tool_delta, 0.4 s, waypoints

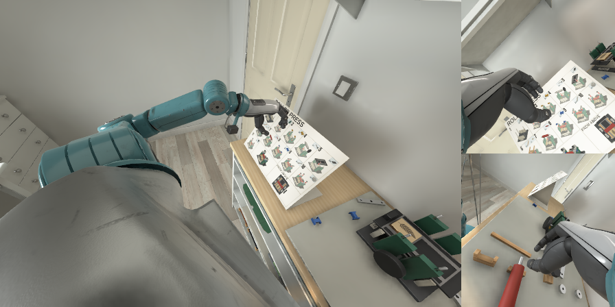R 506 506 -173, -15 99 3, -17 -5 98, 12, tips 15 27 124, 15 66 126, 6 43 74. L 145 318 411, 46 88 11, -85 48 -21, 40, tips 15 -19 124, 24 -75 125, 6 -74 125. Base. Head 51 47. Camera 1502, 0 73 68, 100 0 0

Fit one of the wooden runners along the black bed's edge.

R500499500500500500501t500500500i500501500m500500500 L501500500500500500499t500500500i500501500m500500500 B502516545
